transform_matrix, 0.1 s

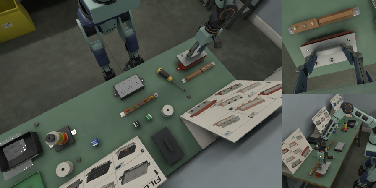R 456 317 72, 0 0 -100, 0 -100 0, 79. Base. Camera 681 -218 701, -26 21 -94, 52 85 5
matrix: 1.000 -0.001 0.005 0.456 -0.001 -1.000 -0.001 0.317 0.005 0.001 -1.000 0.072; gripper: 0.079
base: 0.000 0.000 0.000

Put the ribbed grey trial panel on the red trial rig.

matrix: 1.000 -0.001 0.005 0.456 -0.001 -1.000 -0.001 0.316 0.005 0.001 -1.000 0.067; gripper: 0.089
